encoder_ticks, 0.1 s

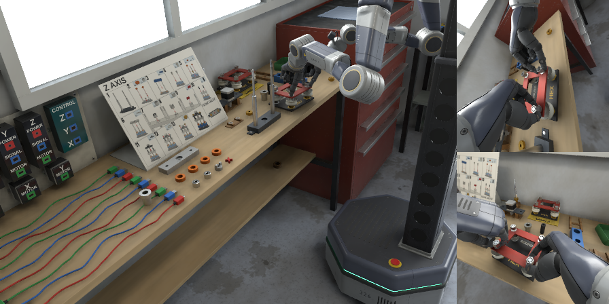R joints -30 -7 -3 102 4 -48 41, 388 50 79, -3 53 -85, 100 4 -1, 4, tips 14 33 124, 16 59 126, 6 44 68, -10 40 60, -21 40 54. L joints -85 -33 64 109 40 -55 -40, 399 156 80, 20 13 -97, -52 86 0, 4, tips 16 -33 124, 16 -60 126, 7 -44 68, -10 -40 60, -21 -41 55. Torso joints 668. Base. Camera -336 1414 698, 56 -65 -51, -79 -61 -8
1708,1966,2009,3207,2091,1503,2510,4,14,33,124,16,59,126,6,44,68,-10,40,60,-21,40,54,1080,1673,2777,3292,2506,1418,1594,4,16,-33,124,16,-60,126,7,-44,68,-10,-40,60,-21,-41,55,668,0,0,2048

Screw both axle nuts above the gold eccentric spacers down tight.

1695,1961,1910,3210,1809,1465,2881,0,17,44,121,18,47,122,6,44,65,-10,41,58,-21,41,53,986,1604,2850,3241,2700,1410,1401,0,16,-45,121,18,-48,122,7,-44,65,-10,-41,57,-21,-40,53,668,0,0,2048
